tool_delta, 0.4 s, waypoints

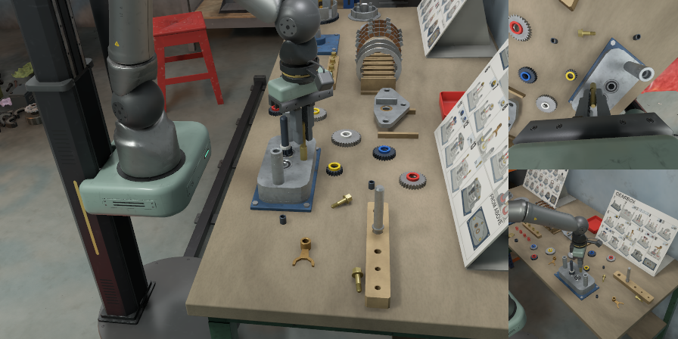R 46 539 932, 0 100 0, -87 0 -49, 11. Camera 638, -5 55 84, 100 9 0

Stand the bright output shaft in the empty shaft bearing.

R500500496500500500509
